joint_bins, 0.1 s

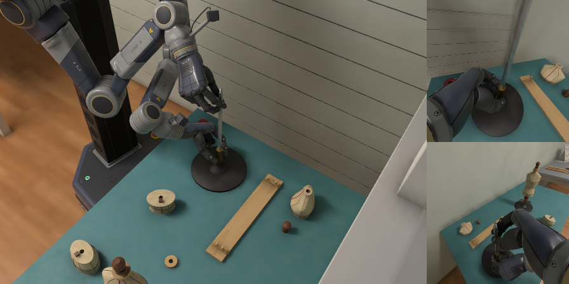R joints -28 37 -19 103 -31 -106 92, 508 23 269, 45 37 -81, 63 -77 0, 2, tips 15 39 125, 24 54 125, 6 56 125, -10 42 56, -22 42 51. L joints -32 32 -27 61 -38 -108 160, 508 24 63, 67 9 -74, 14 -99 0, 20, tips 15 -29 125, 24 -64 126, 6 -64 125, -10 -40 66, -21 -39 60. Torso joints 548. Base. Camera 1035 -482 989, -47 44 -77, 67 74 1

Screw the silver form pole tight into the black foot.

128 128 128 128 128 128 128 4 128 126 128 128 130 128 128 130 128 128 128 128 128 128 128 128 128 128 128 128 128 128 0 128 127 128 128 130 128 128 128 128 128 128 128 128 128 128 128 128 128 128
